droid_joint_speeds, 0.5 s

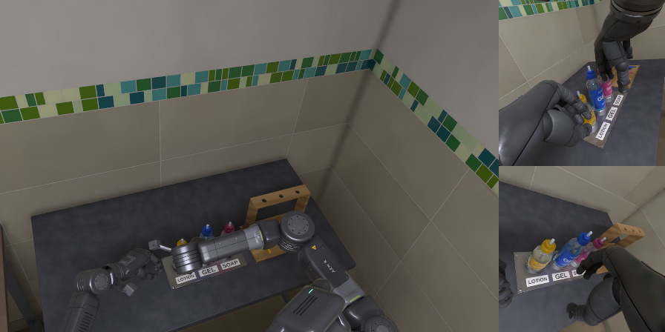R joints 99 -8 -93 81 69 -110 126, 438 87 222, 1 0 -100, 74 -67 1, 48, tips 15 15 124, 24 78 125, 6 79 126, -10 40 66, -21 39 60. L joints 52 64 -49 102 116 -51 -20, 450 203 212, -7 -51 -86, -69 65 -33, 3, tips 15 -37 124, 24 -56 125, 6 -56 126, -10 -40 66, -22 -39 59. Torso joints 352. Base. Camera -203 356 1382, 60 -37 -71, -40 -91 13

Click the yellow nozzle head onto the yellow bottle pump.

[0.01, 0.00, 0.01, 0.03, 0.01, -0.02, 0.03, 0.50, 0.000, 0.000, 0.000, 0.000, 0.000, 0.000, 0.000, 0.000, 0.000, 0.000, 0.000, 0.000, 0.000, 0.000, 0.000, -0.01, 0.03, 0.01, 0.04, 0.01, 0.02, 0.01, 0.97, 0.000, 0.000, 0.000, 0.000, 0.000, 0.000, 0.000, 0.000, 0.000, 0.000, 0.000, 0.000, 0.000, 0.000, 0.000, 0.000, -0.005, -0.001, 0.001]
